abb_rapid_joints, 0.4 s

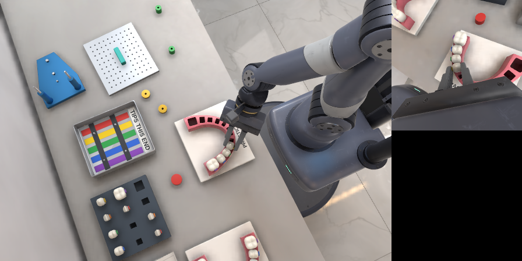R joints 40 11 134 58 45 52, 322 -41 917, 45 41 -79, 67 -74 0, 22. Torso joints 470. Base. Camera 512 128 1868, -11 -25 -96, -91 41 0
MoveAbsJ [39.5,11.3,134.1,58.1,45.3,52.0], vmax, fine, tool0;
g_MoveTo 21.8;
Set_torso [470.2];
Set_base [0.0,0.0,0.0];

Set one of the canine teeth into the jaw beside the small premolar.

MoveAbsJ [39.4,11.9,134.1,58.2,45.1,51.8], vmax, fine, tool0;
g_MoveTo 0.2;
Set_base [-0.1,-0.1,0.0];
